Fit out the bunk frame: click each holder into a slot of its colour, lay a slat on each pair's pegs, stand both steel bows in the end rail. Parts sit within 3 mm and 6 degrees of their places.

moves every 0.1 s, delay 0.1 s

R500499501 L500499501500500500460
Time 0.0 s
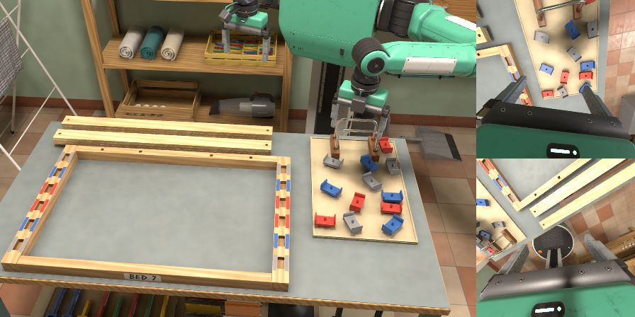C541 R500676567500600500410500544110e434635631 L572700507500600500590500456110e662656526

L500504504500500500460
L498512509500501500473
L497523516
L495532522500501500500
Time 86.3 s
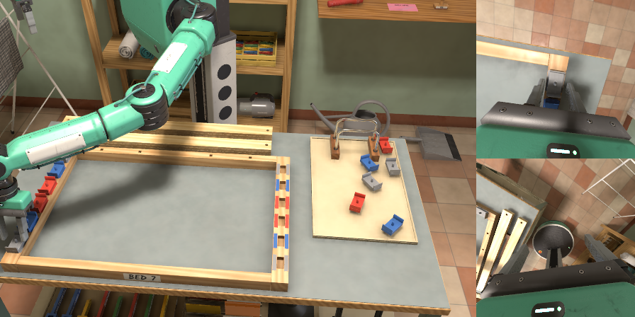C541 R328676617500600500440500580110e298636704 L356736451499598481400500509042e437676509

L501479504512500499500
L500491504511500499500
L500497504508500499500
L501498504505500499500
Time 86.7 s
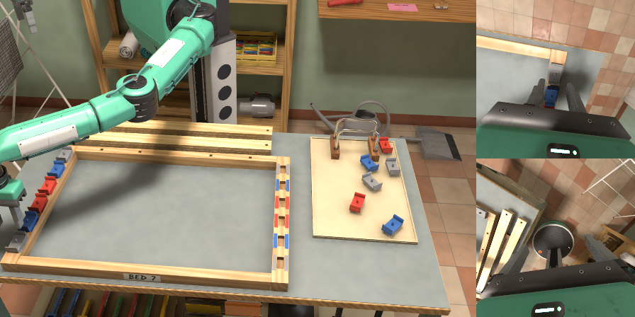C541 R328676617500600500440500580110e298636704 L356728453500600497400500509042e429674512

hold
hold
hold
hold
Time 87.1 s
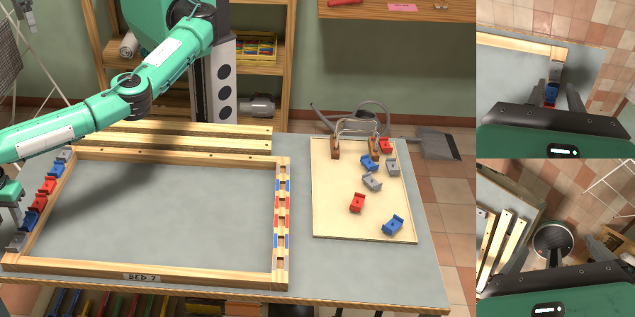C541 R328676617500600500440500580110e298636704 L356728453501600500400501509042e428673512

hold
hold
hold
L502498501
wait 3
B500500501
B500500509
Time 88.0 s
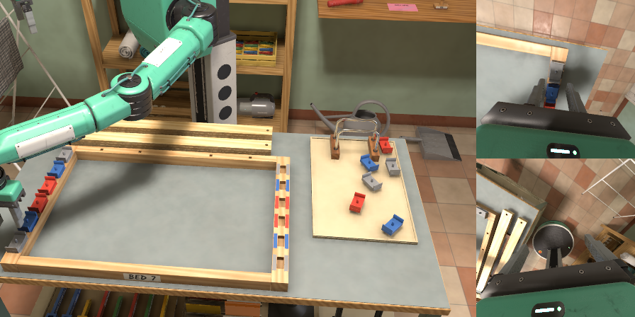C541 R328676617500600500440500580110e298636704 L356728453501600500400501509042e428673512

L501499502 B500501524
B499502540
B499503553
B499503563
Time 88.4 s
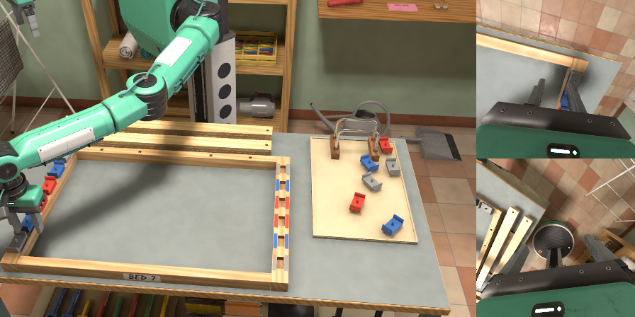C541 R333677607500600500434500575110e296636694 L374728446501600500400501500042e439673511

B498503571
B498503573
B498503571
B499503565
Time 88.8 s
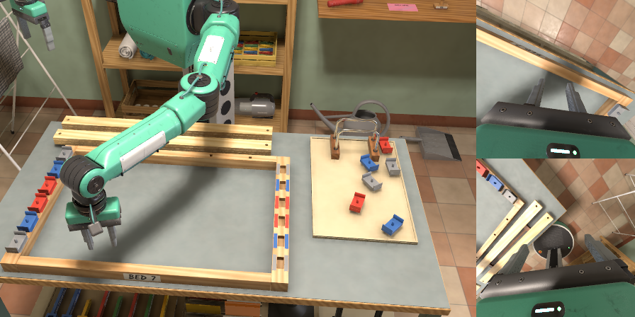C541 R349676585500600500420500560110e295636664 L422728436501600501402501480042e471673513

B499503557
B499502544
B499501529
hold
